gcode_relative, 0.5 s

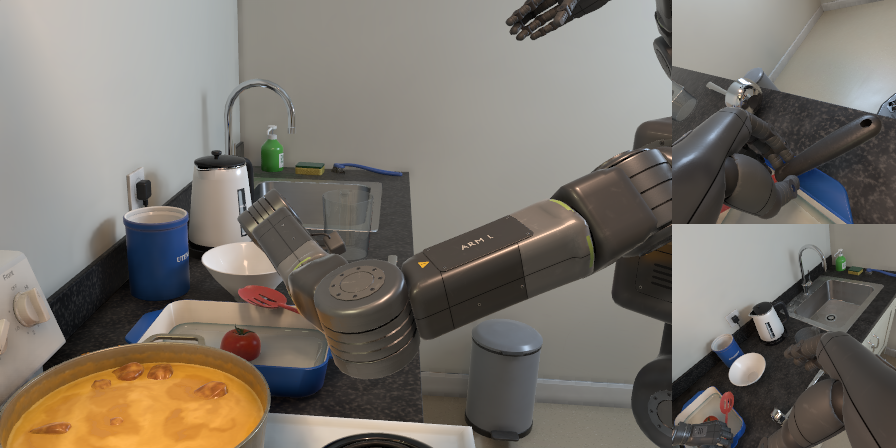R 340 -29 538, 21 74 -64, 95 -32 -6, 96, tips 15 -12 123, 21 106 124, 4 106 125, -13 107 122, -28 104 102. L 418 311 75, -8 -6 -99, -19 98 -5, 14, tips 15 -35 123, 20 -64 125, 5 -64 124, -12 -61 122, -28 -62 109. Camera -335 954 548, 73 -62 -30, -64 -77 2

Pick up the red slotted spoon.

T2 G91 G1 X0.0 Y-0.9 Z-4.8 A0.0 B0.0 C0.0 S18.6
T2 M100 (thumb) -1.7 17.6 6.2
T2 M100 (index) 0.6 -14.6 3.9
T2 M100 (middle) 0.5 -6.4 2.0
T2 M100 (ring) 0.0 -3.5 0.1
T2 M100 (little) -0.1 -3.1 0.0
